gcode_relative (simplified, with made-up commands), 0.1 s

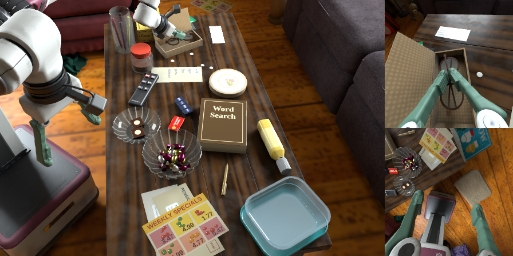R 527 3 853, 0 0 -100, 0 -100 0, 100. L 214 740 521, 20 69 -70, 96 -28 0, 2. Camera 937 -193 1350, -37 53 -76, 81 58 0

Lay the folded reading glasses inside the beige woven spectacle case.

T2 G91 G1 X0.3 Y-0.2 Z-6.7 A0.0 B0.0 C0.0 S0.0
